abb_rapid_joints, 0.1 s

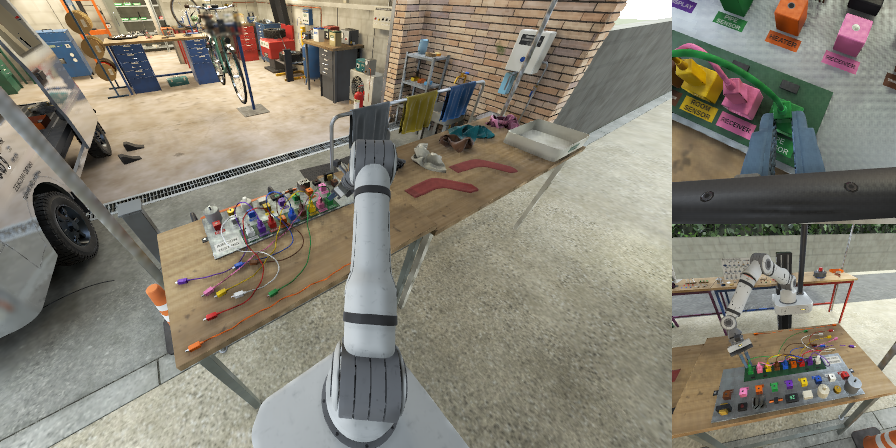R joints 37 56 73 51 45 -100, 711 -338 58, 55 28 -79, 46 -89 1, 12. Torso joints 523. Base. Camera -9 106 708, 60 -39 -70, -54 -84 0
MoveAbsJ [37.1,55.7,73.3,51.5,45.0,-100.4], vmax, fine, tool0;
g_MoveTo 12.4;
Set_torso [523.0];
Set_base [0.0,0.0,0.0];

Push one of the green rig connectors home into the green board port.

MoveAbsJ [37.0,58.1,72.2,51.5,44.4,-100.9], vmax, fine, tool0;
g_MoveTo 0.0;
